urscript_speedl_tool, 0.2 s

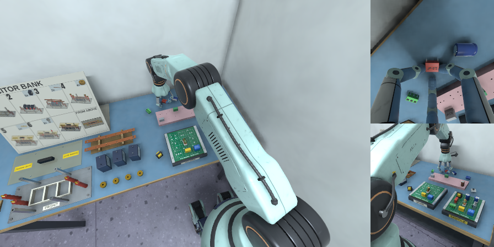R -129 676 580, 0 100 0, 64 0 -77, 28, tips 0 -23 145, 19 12 145, -17 10 145. Base. Camera 1489, 0 84 54, 100 0 0

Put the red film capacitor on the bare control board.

speedl(in_tool([0.000, 0.000, 0.000, 0.00, 0.00, 0.00]), a=5)
rq_move(234)
set_thumb([0.000, 0.000, 0.000])
set_index([0.000, 0.000, 0.000])
set_middle([0.000, 0.000, 0.000])
set_base([0.000, 0.000, 0.00])
